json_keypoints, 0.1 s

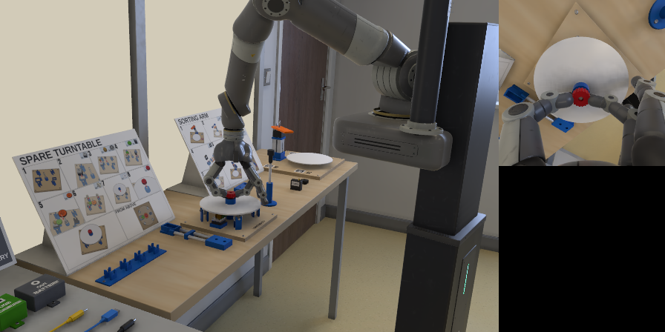R 477 166 884, 0 1 -100, -64 -77 -1, 22, tips 0 -26 157, 30 95 176, 0 20 159, -30 95 176. Base. Camera -429 1190 1356, 61 -75 -27, -77 -64 3
{"arm": {"points": [476.5, 164.0, 1004.1, 490.1, 181.8, 884.4, 463.4, 149.6, 883.9], "thumb": [0.0, -25.7, 157.2], "index": [30.3, 95.0, 176.0], "middle": [0.0, 19.5, 159.1], "ring": [-30.3, 95.1, 176.4]}, "base": [0.0, 0.0, 0.000]}

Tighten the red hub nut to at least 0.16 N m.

{"arm": {"points": [478.4, 161.4, 1004.2, 487.7, 173.7, 884.5, 470.4, 153.1, 884.0], "thumb": [0.0, -11.1, 149.5], "index": [30.3, 94.6, 176.1], "middle": [0.0, -1.9, 147.6], "ring": [-30.3, 95.8, 175.7]}, "base": [0.1, 0.0, 0.000]}
